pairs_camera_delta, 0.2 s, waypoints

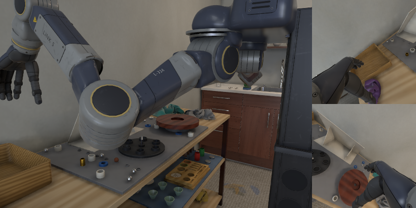R 162 -166 1252, -1 98 20, -84 -11 53, 96, tips 15 -12 123, 21 106 124, 4 106 125, -13 107 122, -28 104 102. L -340 -17 593, -1 98 20, 84 11 -53, 96, tips 15 12 123, 21 -106 124, 4 -106 125, -13 -107 122, -28 -104 102. Base. Camera 455, 1 -98 -20

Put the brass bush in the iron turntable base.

R: position x=+1 y=+0 z=-1 rotation rx=+0.2 ry=+0.0 rz=+0.2 | L: position x=+1 y=+0 z=-1 rotation rx=+0.2 ry=+0.0 rz=+0.1 | base forward=+20 left=-9 turn_left=+0.8
